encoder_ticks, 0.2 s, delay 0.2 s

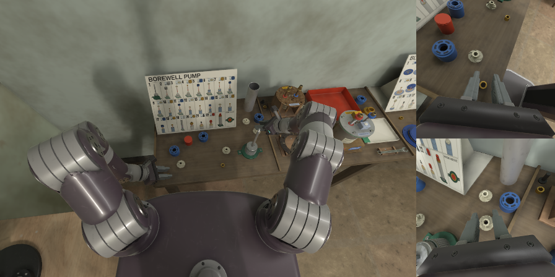R joints 26 82 15 58 82 41 36, 580 -287 58, 50 47 -73, 70 -71 1, 31. L joints 34 47 73 64 82 42 -6, 324 188 44, 25 -63 -73, -93 -37 0, 29. Torso joints 821. Base. Head -1 60. Camera 10 -1 920, 50 -1 -87, -2 -100 0
2349,2980,2221,2710,2980,2510,2457,31,2439,2587,2882,2774,2985,2529,1976,29,821,0,0,2048,2038,2732

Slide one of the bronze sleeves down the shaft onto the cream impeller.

2343,2999,2230,2693,3009,2497,2439,31,2438,2587,2882,2774,2985,2529,1976,29,821,0,0,2048,2038,2732
